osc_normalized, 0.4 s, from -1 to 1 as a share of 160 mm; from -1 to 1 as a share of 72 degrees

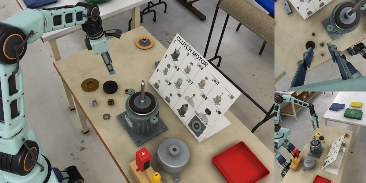R 483 233 273, 20 -6 -98, -30 -95 -1, 52. Base. Camera 141 -516 1130, 33 52 -79, 84 -54 0

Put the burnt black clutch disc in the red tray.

[0.124, -0.441, 0.411, -0.020, -0.047, -0.072, 0.24, 0.000, 0.000, 0.000]
